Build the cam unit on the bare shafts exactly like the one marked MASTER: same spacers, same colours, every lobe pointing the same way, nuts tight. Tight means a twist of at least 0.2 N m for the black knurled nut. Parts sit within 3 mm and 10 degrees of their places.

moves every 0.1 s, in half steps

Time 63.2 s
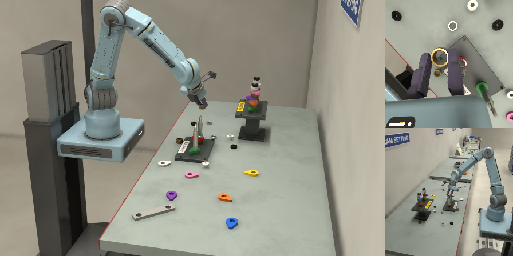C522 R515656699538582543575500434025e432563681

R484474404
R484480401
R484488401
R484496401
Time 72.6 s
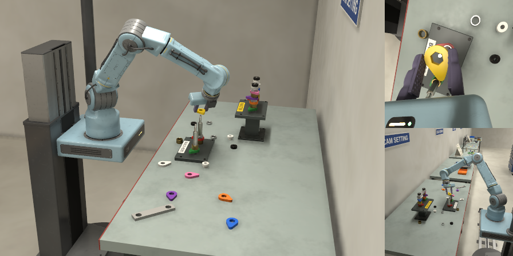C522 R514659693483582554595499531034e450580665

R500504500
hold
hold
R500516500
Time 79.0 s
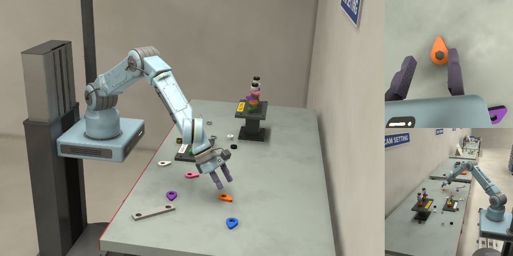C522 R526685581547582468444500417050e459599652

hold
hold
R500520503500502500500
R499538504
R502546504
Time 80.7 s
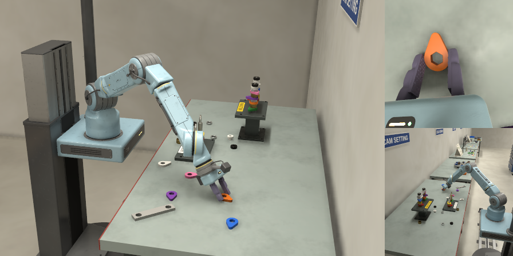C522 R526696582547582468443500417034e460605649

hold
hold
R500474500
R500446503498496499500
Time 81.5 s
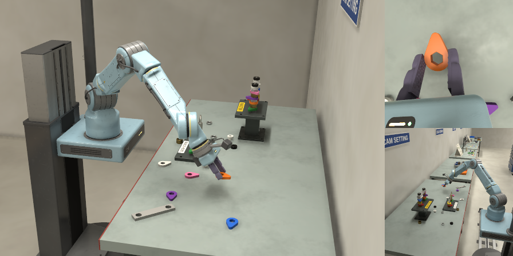C522 R525679591555582485475499403034e450595650

R492456568500436500500
R489460569500434500500
R491464570502434501500
R489470572502434501500
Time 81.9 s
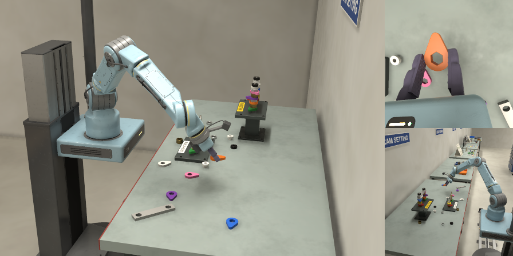C522 R523671606555582513524499403034e440591648

R488472571500436500500
R488472573500434500500
R488472573502434501500
R487474572502436501500e500502497
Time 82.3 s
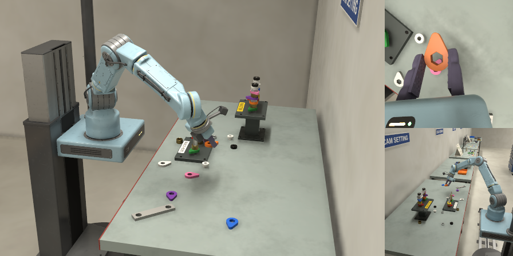C522 R520664622543582537566499425034e438590648

R487476575502436501500
R484478575502434501500
R485480578502434501500
R484480580500434500500
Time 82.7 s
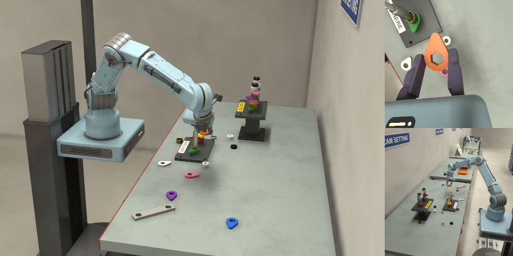C522 R517659638520582553594500465034e439589649

R481482583500434500500
R480484585502434501500e517492517
R479488586502436501500e517490517
R478494588502436501500e519488521
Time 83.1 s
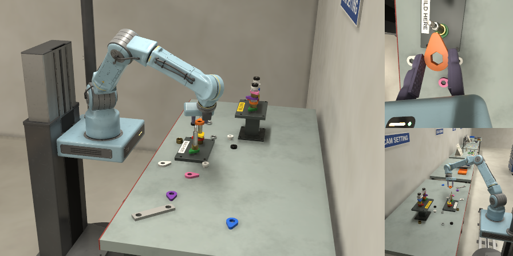C522 R512656656493582557599500513034e443587653

R480504582499444502500e521490523
R481512566499452502500
R486518542500466500500
R493518520502480501500
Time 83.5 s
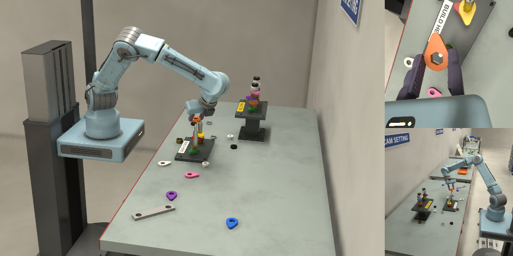C522 R509659669475582551590500543034e447585657

R498512506
R502504501500498500500
hold
hold
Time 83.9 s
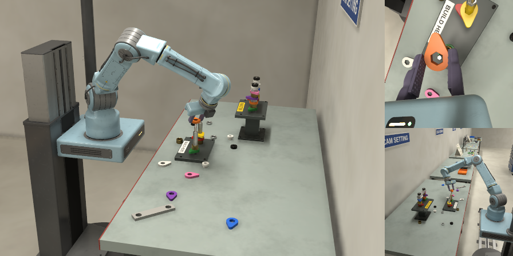C522 R509660669474582551589500546034e448586657

R501514498
R500530497
R501540498
R500538500
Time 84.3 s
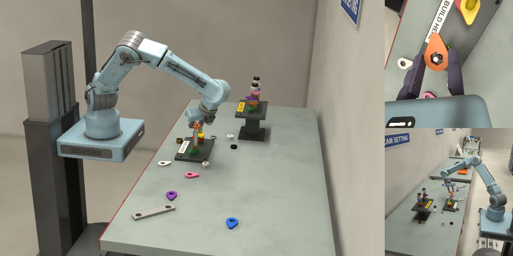C522 R509666669474582551589500545034e449588655

R500528500
R500516500
R500510500
R500508500
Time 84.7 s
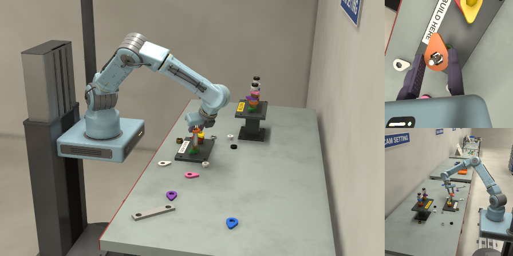C522 R509670669474582551589500545034e450590654

R500508500
R500510500
R500510500
R500510500
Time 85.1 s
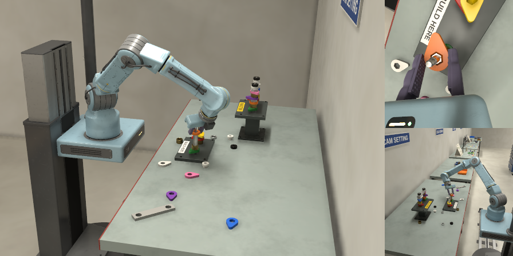C522 R509672669474582551589500545034e451591654

R500512500
R500516500e500510490
R500526500
R500534500
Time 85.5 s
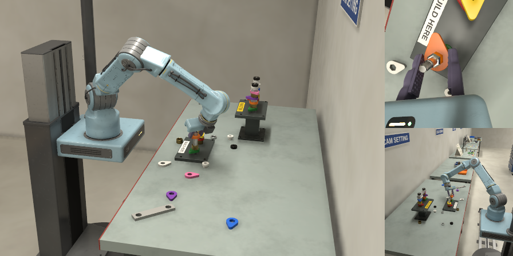C522 R509677669474582551589500545034e451593652

R500536500
R500530500
R500522500
R501514498
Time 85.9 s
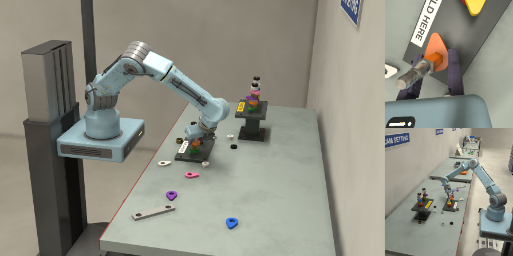C522 R509683669474582551589500545034e453597651

R500506500
R500504500
hold
hold
R500502500500500500511
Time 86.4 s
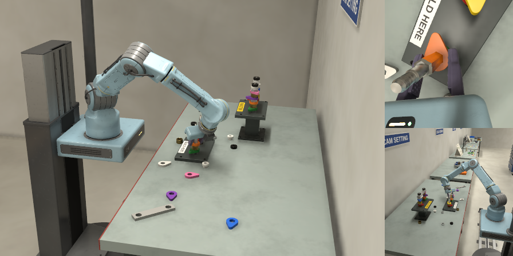C522 R509683669474582551589500545034e454597650

hold
hold
hold
R500496500
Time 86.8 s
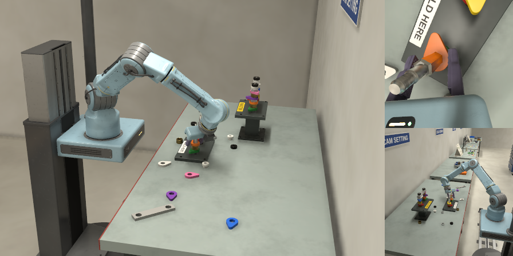C522 R509684669474582551589500545045e454597650

R504478501
R506456502
R503428502e483466517
R500406503500498500500e475456524
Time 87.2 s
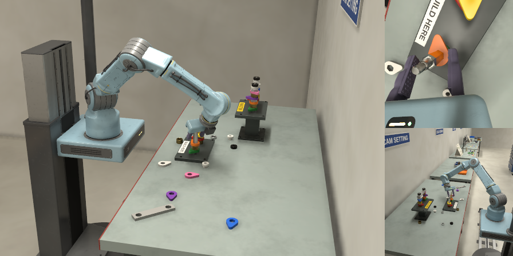C522 R510674669474582551589500545045e452593653

R494408508498494499500e477454531
R490424520497486498496e481454533
R472454551492468494500e482450541
R454484583487450491500e482444554
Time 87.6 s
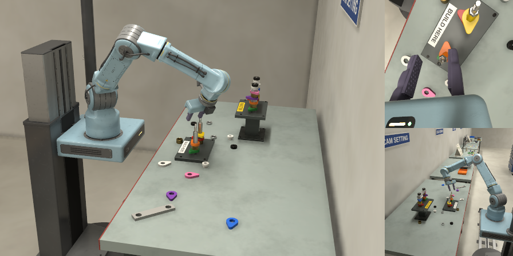C522 R507658675470584545583499556041e447582660

R447512595485440487500e485452554
R448530591485438484500e490460550
R452548582487436483500e500474540
R458562571490438483500e510486530
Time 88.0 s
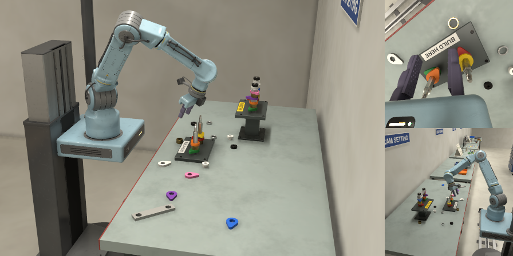C522 R495664695465592519548500588041e445573671

R466574552493444482500e521500515
R477576535495450484500e528510506
R487566521498462486500e528516499
R493548510499474492500e522516497
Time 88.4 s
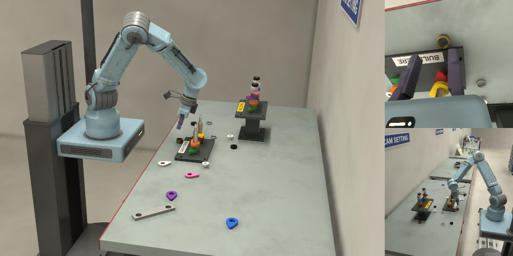C522 R490680703473596504512499599041e451575673

R496526502499488494500
hold
R501498498500500500500
hold
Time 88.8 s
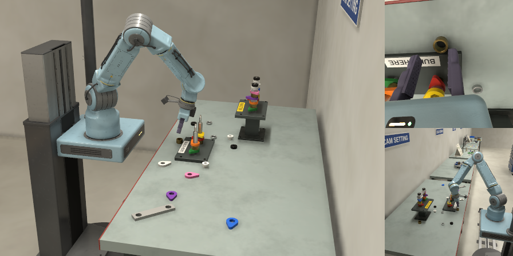C522 R490683704475597502507499600041e452576673

R500500500
R498504499
R500518497
R501532498
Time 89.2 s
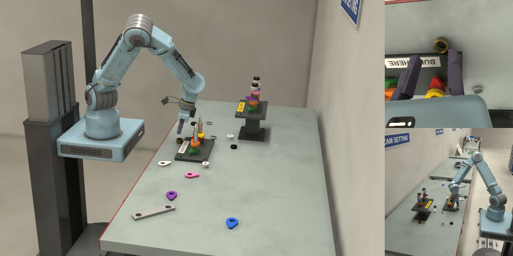C522 R489684703474597502507499600041e453577672

R500540500
R500538500
R500530497
R500520497
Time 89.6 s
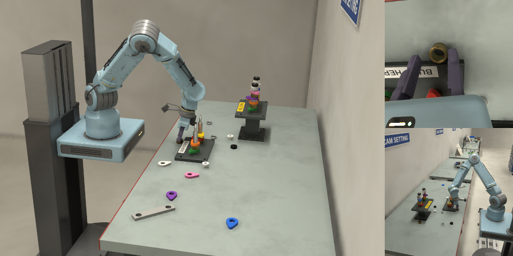C522 R490692703474597502507499600041e458582671

R500510497
R500506497500500500477
hold
R500500497
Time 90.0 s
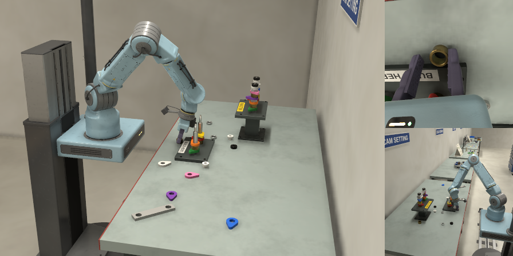C522 R489694703474597502507499600034e459583670

hold
R501500498
hold
hold
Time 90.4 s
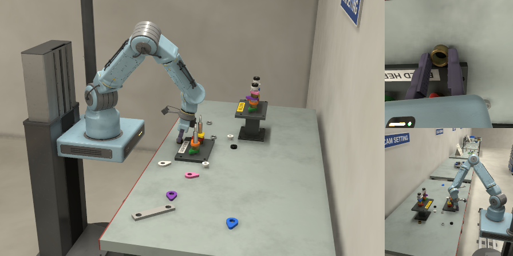C522 R489694702474597502507499600025e459583670

R500500500500500500490
hold
hold
R500470500
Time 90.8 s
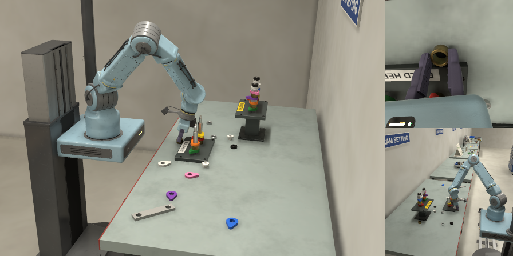C522 R489694702474597502507499600025e459583670

R502440501e461466509
R510416497498496499500e452458514
R522404491500492500500e452458522
R532400487502492501500e459464525
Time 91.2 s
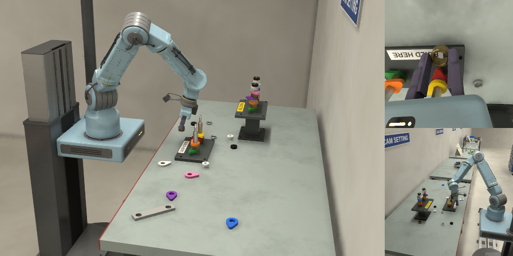C522 R492677701475597501504500600025e449574674

R543404482500490500500e472476521
R555408479499490502500e488486516
R559418477499490502500
R557448477500492500500
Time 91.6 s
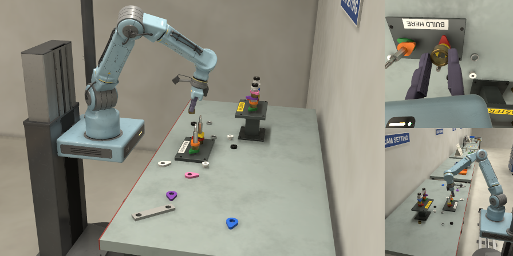C522 R503657697474597499497500600025e446570678

R546478482
R528508489500498500500
R514522495500496500500
R504518498
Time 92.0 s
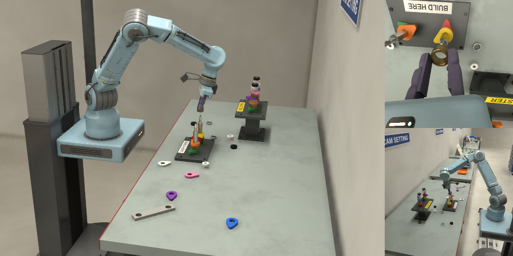C522 R510657694474597498494500600025e451573676

hold
R500500500
hold
R500502500
R501516498
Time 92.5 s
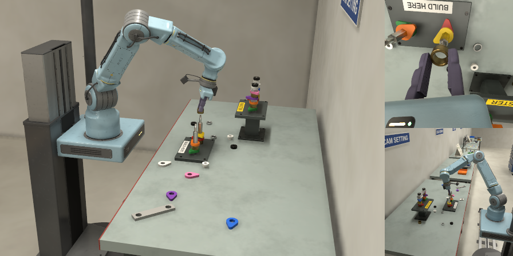C522 R510658694474597498494500600025e451573676

R501530498
R501542498
R500544500e517522480
R500536500
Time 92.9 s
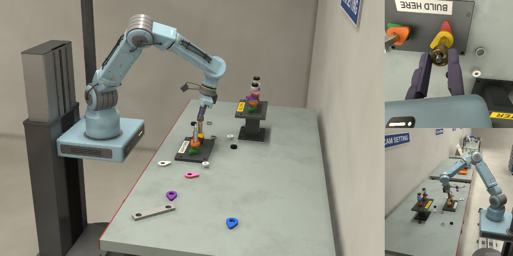C522 R510667694474597498494500600025e455577673

R500524500
R499520502
R500522500
R500530500
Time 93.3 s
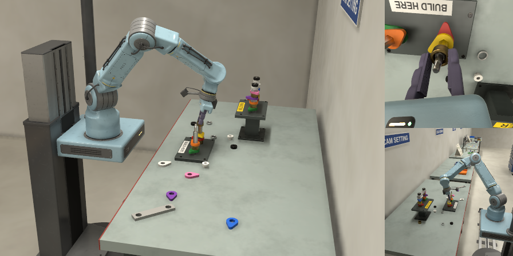C522 R510672694474597498494500600025e457579672

R500536500
R500530500
R500522500
R500514500
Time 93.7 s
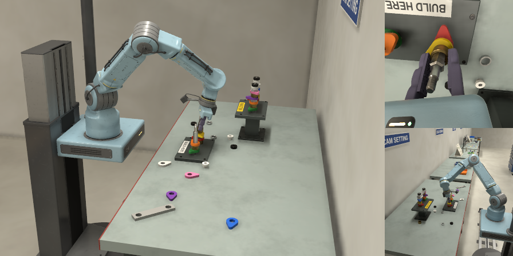C522 R510678694474597498494500600025e460582670

R500508500
hold
hold
R500500500
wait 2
R500500500500500500511
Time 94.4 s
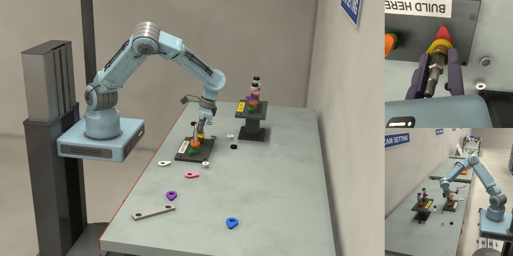C522 R510679694474597498494500600025e460583670

hold
hold
hold
R499490502
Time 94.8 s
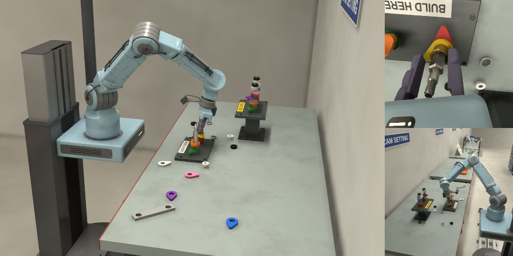C522 R510679694474597498494500600036e460583670

R499472504
R501446506
R500420503e467466518
R501410508500500503500e469466522
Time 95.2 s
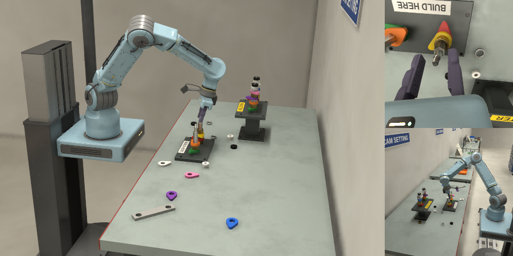C522 R510665695474597498494500600036e455578673

R503424522501498506500
R509452549500494507505
R514482579500492510500
R518504597499490514500
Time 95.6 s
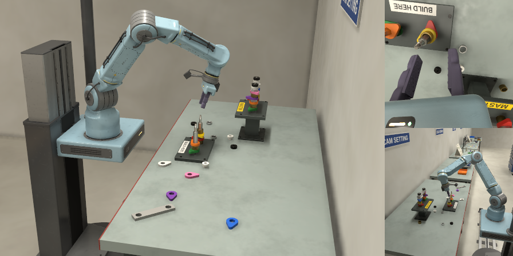C522 R512656708468595497489500599041e457574681

R520518601498490516500e572532538
R518528600498490513500e576540539
R516534596498488513500e576544546
R515538598498488516500e576548556
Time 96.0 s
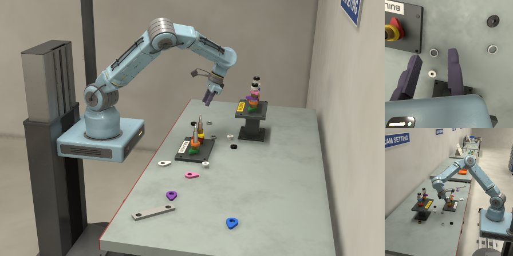C522 R516663729458590492481500598041e473582690

R516542596497490515500e574552562
R517548592498490513500e570556564
R515554588498488513500e566562566
R514556579496490512500
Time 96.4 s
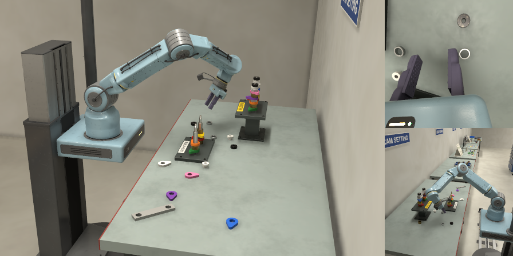C522 R519674749450585486472500596041e488595704

R511556566497492510500
R507552545498494509500
R504544525498496506500
R502528511
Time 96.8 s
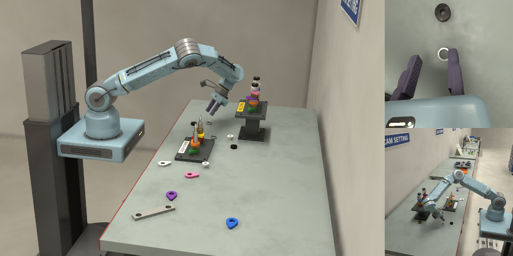C522 R520684758445582482469500595041e497605715

R502512504
hold
R500500500
hold
R498510499
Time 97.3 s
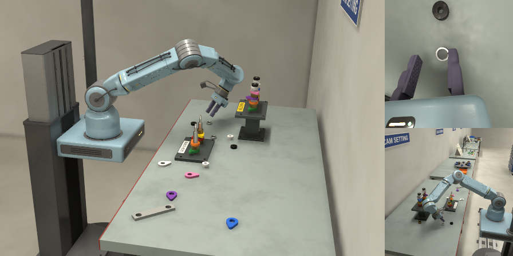C522 R521685758446582482469500595041e497607715

R498526499502498501500
R501538498e514528495
R501540498e514528495
R501534498e510522497
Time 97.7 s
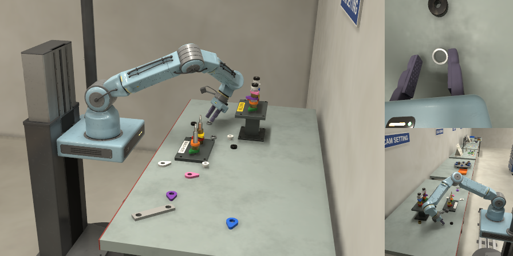C522 R521692758445582482468499595041e499611715

R501524498
R501516498
R500508497
R500504497500500500477
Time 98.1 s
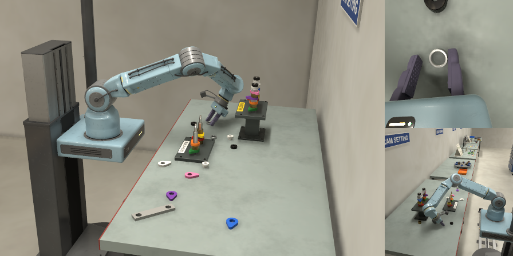C522 R521696758445582482468499595041e500614714

hold
R501500498
R501500498
hold
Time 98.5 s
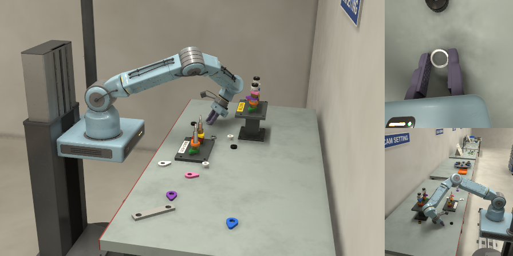C522 R521696757445582482468499595026e500614714

hold
R500500500500500500490
hold
hold
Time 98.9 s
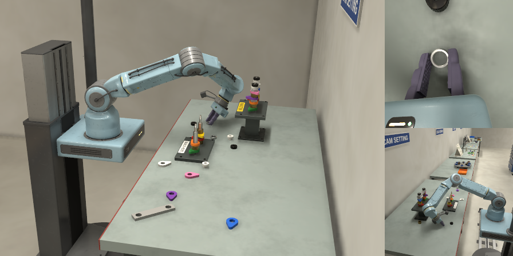C522 R521696757445582482468499595025e500614714

R500472500
R500442497
R496420482
R493416462e467442473
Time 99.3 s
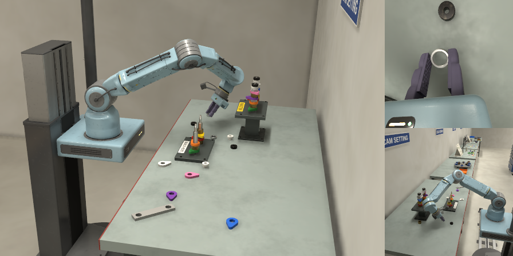C522 R521683755445582482468499595025e497606713

R488418442e461440459
R486428428e457442454
R484438417e452444450
R482448410e451450452
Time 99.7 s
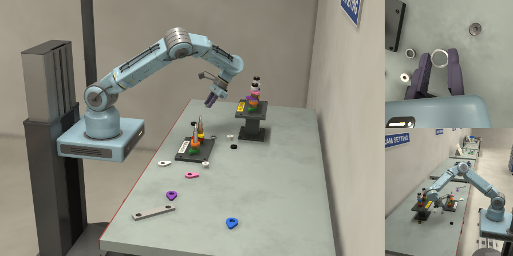C522 R517668738445582482468499595025e487593703

R481456404e448454452
R481460404e449460455
R481464404e449464458
R481468401e451468462
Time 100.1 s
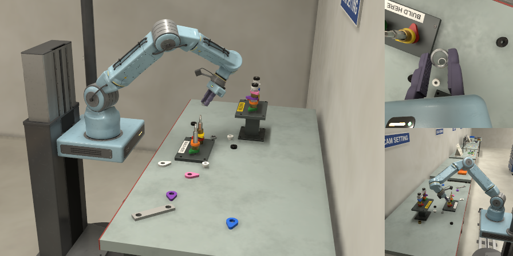C522 R513659717445582482468499595025e476584693

R480474399e451470462
R480478399498500499500e454474464
R480480396e456478465
R480486396e459484468
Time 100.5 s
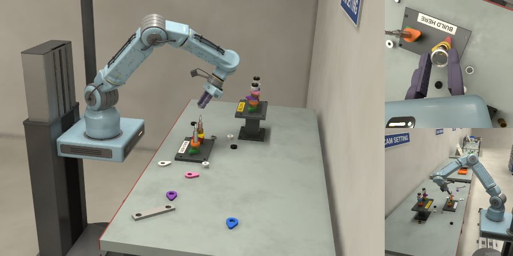C522 R509655694446582482468500595025e466578685

R480492396e465490470
R480498399e469496467
R483510408
R486520425
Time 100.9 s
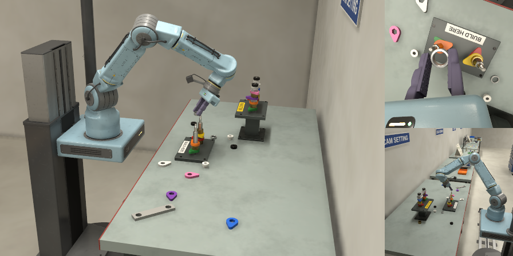C522 R504656673446582482468499595025e459577678

R492524454
R495522479
R499514494
hold
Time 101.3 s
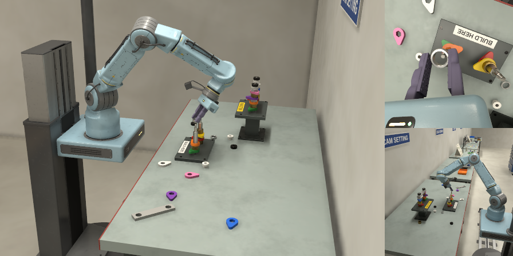C522 R503659669446582482468500595025e459579675

hold
R500514503
R500532503
R500544500
